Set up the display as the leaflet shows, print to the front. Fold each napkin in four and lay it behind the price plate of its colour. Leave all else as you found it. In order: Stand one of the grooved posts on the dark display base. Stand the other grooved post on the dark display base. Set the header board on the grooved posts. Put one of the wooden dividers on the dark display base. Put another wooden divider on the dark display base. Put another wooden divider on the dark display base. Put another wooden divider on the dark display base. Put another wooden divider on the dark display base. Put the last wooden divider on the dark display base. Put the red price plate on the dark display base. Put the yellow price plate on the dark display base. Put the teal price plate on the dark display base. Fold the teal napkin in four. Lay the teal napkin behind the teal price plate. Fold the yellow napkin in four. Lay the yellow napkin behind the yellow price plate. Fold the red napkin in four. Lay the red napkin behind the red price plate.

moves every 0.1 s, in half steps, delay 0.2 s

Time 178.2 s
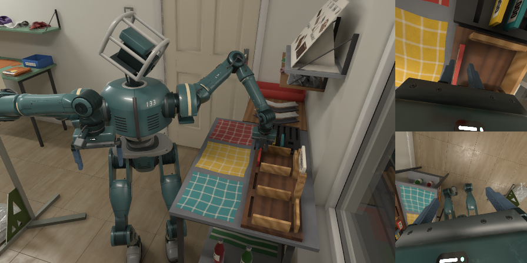C532 R423637416500600501401500484110e353594435 L586698531507598520595499468031e546596563

L555498556e497516515
L555502556e502522512
L553506558
L551510559500500498500
L547512558
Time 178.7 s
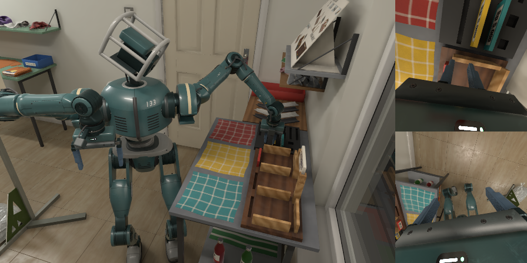C532 R424637416500600501401500484110e353594435 L599696545507598520595500468031e544598567

L542512552
L533508540
L521506524
L511502512
hold
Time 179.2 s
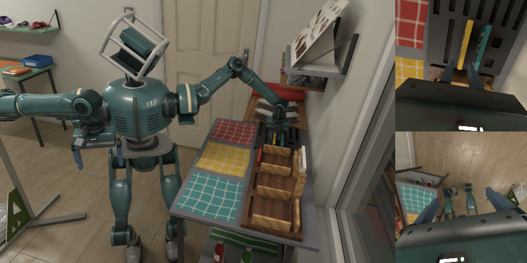C532 R424637416500600501401500484110e353594435 L610699558507598519595499469031e546604568

hold
hold
L500504502
L502508508
L503516516
L507522521
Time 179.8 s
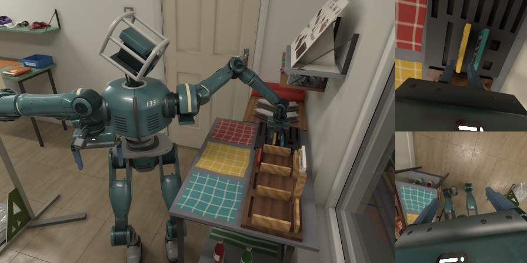C532 R424637416500600501401500484110e353594435 L610699559507598520595499469031e546605567

L507528525
L507532523
L506534519
L505532515
L504524509
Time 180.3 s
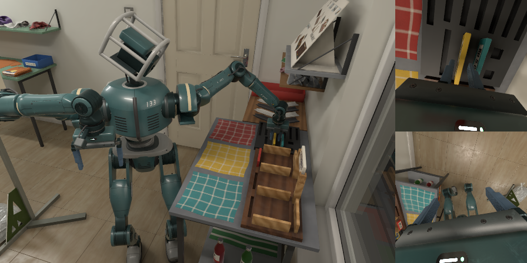C532 R424637416500600501401500484110e353594435 L612706565507598520595499469031e548609568

L502514508
L501506504
hold
hold
hold
